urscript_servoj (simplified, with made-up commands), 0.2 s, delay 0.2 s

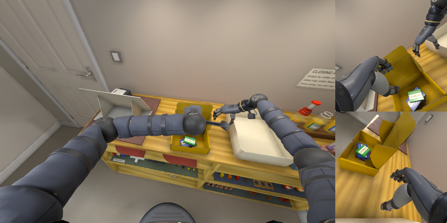R joints 48 45 -41 60 91 -73 -66, 604 -352 974, 0 0 -100, 45 89 0, 83, tips 15 -2 125, 21 95 125, 4 96 125, -12 96 122, -27 97 106. L joints 66 3 -82 103 15 -91 80, 505 -138 1096, 26 -11 -96, -94 18 -28, 52, tips 15 -13 125, 21 -80 126, 4 -80 125, -13 -81 122, -28 -82 109. Torso joints 830. Base. Head 0 46. Camera 131 0 1543, 70 0 -72, 0 -100 0
right: servoj([0.8463, 0.7908, -0.7159, 1.0531, 1.5930, -1.2655, -1.1502])
right: rq_move(35)
right: set_thumb([0.015, -0.002, 0.125])
right: set_index([0.021, 0.095, 0.125])
right: set_middle([0.004, 0.096, 0.125])
right: set_ring([-0.012, 0.096, 0.122])
right: set_little([-0.027, 0.097, 0.106])
left: servoj([1.1535, 0.0509, -1.4291, 1.7997, 0.2690, -1.5816, 1.3995])
left: rq_move(116)
left: set_thumb([0.015, -0.013, 0.125])
left: set_index([0.021, -0.080, 0.126])
left: set_middle([0.004, -0.080, 0.125])
left: set_ring([-0.013, -0.081, 0.122])
left: set_little([-0.028, -0.082, 0.109])
set_torso([0.830])
set_base([0.000, 0.000, 0.0000])
set_head([0.0012, 0.7987])

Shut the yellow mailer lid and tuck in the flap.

right: servoj([0.8467, 0.7902, -0.7158, 1.0511, 1.5925, -1.2646, -1.1502])
right: rq_move(36)
right: set_index([0.021, 0.096, 0.125])
right: set_ring([-0.012, 0.097, 0.122])
right: set_little([-0.027, 0.096, 0.106])
left: servoj([1.2530, 0.0106, -1.4199, 1.6378, 0.1043, -1.4831, 1.4151])
left: set_middle([0.004, -0.081, 0.125])
left: set_little([-0.028, -0.083, 0.109])
